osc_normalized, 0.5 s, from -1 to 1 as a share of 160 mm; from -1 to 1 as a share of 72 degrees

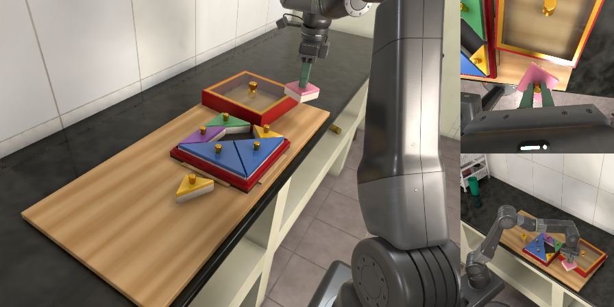R 440 -449 145, 0 -1 -100, 27 -96 1, 15. Base. Camera 131 382 521, 43 -67 -60, -81 -58 6

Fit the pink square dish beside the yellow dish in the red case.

[0.191, 0.664, 0.076, -0.001, -0.001, -0.149, 0.99, 0.000, 0.000, 0.000]
